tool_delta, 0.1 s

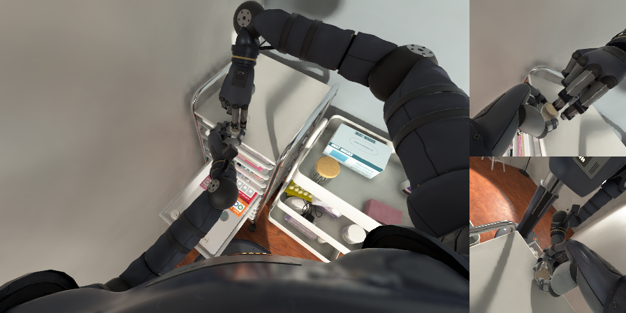R 21 449 370, 0 100 1, -26 1 -97, 35, tips 15 21 124, 24 71 125, 6 71 125, -10 42 56, -22 41 51. L 5 497 369, 58 31 76, 79 0 -61, 18, tips 19 -26 124, 14 -73 125, 6 -45 63, -10 -43 56, -22 -42 51. Camera 1422, 0 88 48, 100 0 0

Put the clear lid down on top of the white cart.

R519496503499500518486t502521495i499491498m500490497r500500500l501499501 L500500500500500500485t502462483i508541482m500501500r500501500l500500500
